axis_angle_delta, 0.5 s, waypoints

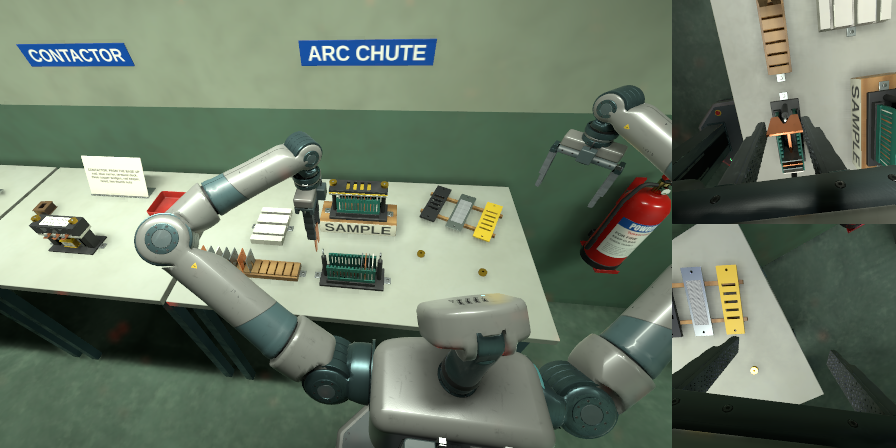R 602 -360 277, 0 0 -100, -58 -81 0, 128. L 440 339 241, 0 1 -100, 100 0 0, 50. Base. Camera -168 156 923, 67 13 -73, 13 -99 -6

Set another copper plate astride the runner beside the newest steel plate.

right position: 0.0 -0.1 0.0
left position: -0.1 -11.5 -1.6; rotation: -1.00 -0.04 0.00 0.5; gripper: 4.0
base: 0.0 0.0 0.0
